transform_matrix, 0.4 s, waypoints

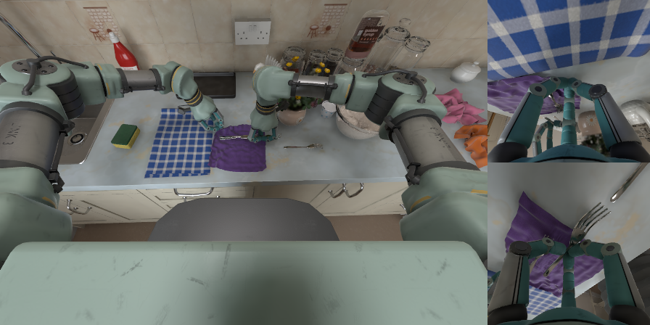R 506 -66 947, 0 0 -100, -100 -9 0, 3, tips 0 -13 132, 6 5 133, -7 4 133. L 581 103 934, 7 -37 -93, 93 36 -8, 0, tips 0 5 148, 7 -4 147, -6 -2 148. Base. Head 0 60. Camera 95 0 1486, 50 0 -87, 0 -100 0
right matrix: 0.087 -0.996 -0.002 0.506 -0.996 -0.087 0.002 -0.066 -0.002 0.002 -1.000 0.947; gripper: 0.003; thumb: 0.000 -0.013 0.132; index: 0.006 0.005 0.133; middle: -0.007 0.004 0.133
left matrix: -0.364 0.929 0.068 0.581 0.854 0.361 -0.373 0.103 -0.371 -0.078 -0.925 0.934; gripper: 0.000; thumb: 0.000 0.005 0.148; index: 0.007 -0.004 0.147; middle: -0.006 -0.002 0.148
base: 0.000 0.000 0.000
head: -0.002 1.046

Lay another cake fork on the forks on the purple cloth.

right matrix: 0.083 -0.997 0.004 0.531 -0.997 -0.083 0.003 -0.010 -0.002 -0.004 -1.000 0.945; gripper: 0.000; thumb: 0.000 -0.010 0.130; index: 0.002 0.001 0.129; middle: -0.001 0.000 0.129
left matrix: -0.364 0.929 0.068 0.581 0.855 0.362 -0.373 0.103 -0.371 -0.078 -0.925 0.934; gripper: 0.057; thumb: 0.000 -0.030 0.120; index: -0.033 0.019 0.106; middle: 0.036 0.021 0.102
